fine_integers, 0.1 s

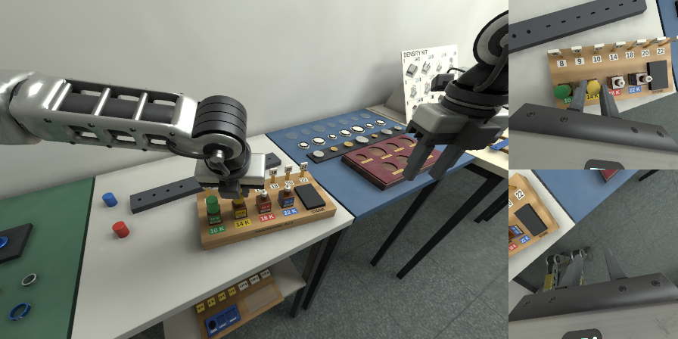R 400 -322 1002, 0 0 -100, 0 -100 0, 40. L 435 20 932, 41 -4 -91, -10 -100 0, 24. Base. Camera 125 -3 1240, 78 -3 -63, -4 -100 0
39999,-32175,100170,31384,50,16,4023,43546,2030,93172,30490,-1515,6535,2426,0,0,0

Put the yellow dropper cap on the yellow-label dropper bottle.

40035,-32160,100203,31383,52,15,4023,43548,2028,93423,30512,-1510,6498,2033,-18,2,1
